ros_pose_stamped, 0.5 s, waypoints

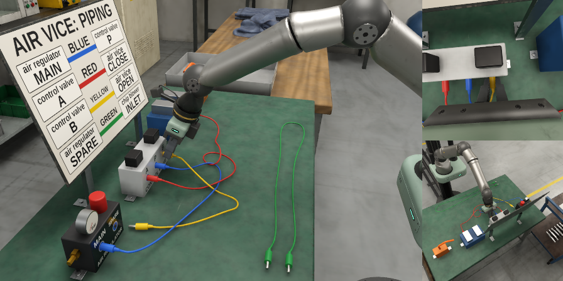R 748 88 50, 37 1 -93, 0 -100 -1, 12. Camera 449 863 567, 20 -84 -50, -97 -24 1
pose: {position: {x: 0.7485, y: 0.0885, z: 0.0495}, orientation: {x: -0.982, y: 0.001, z: -0.189, w: 0.003}}
gripper: {position: 0.0123}

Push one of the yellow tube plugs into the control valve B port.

pose: {position: {x: 0.7477, y: 0.0884, z: 0.0495}, orientation: {x: -0.982, y: 0.001, z: -0.189, w: 0.002}}
gripper: {position: 0.0238}
